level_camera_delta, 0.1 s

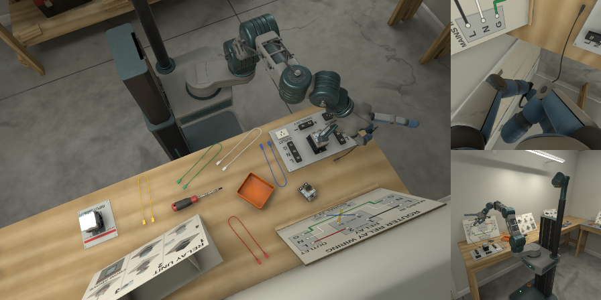R 367 853 388, 64 75 -14, 22 -1 98, 1, tips 0 -7 155, -24 0 99, 0 13 156, -126 0 136. Base. Camera 1996, -7 92 38, 100 7 0

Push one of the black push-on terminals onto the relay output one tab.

R495488496504478501499t500512493i500500501m500487493r500500499 B500500500
